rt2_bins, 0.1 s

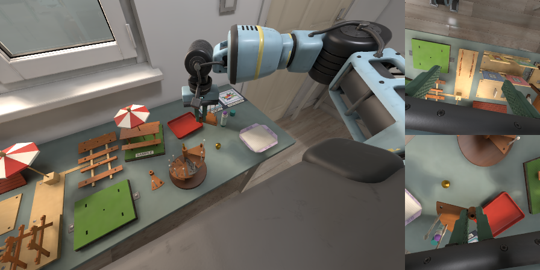R 528 -191 149, 0 0 -100, 32 95 0, 14. L 324 389 291, 0 0 -100, 0 100 0, 110. Base. Head -26 51. Camera 184 -33 521, 56 -27 -78, -43 -90 0

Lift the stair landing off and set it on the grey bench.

0 130 126 111 127 127 124 234 128 128 128 128 128 128 0 128 128 128 128 128
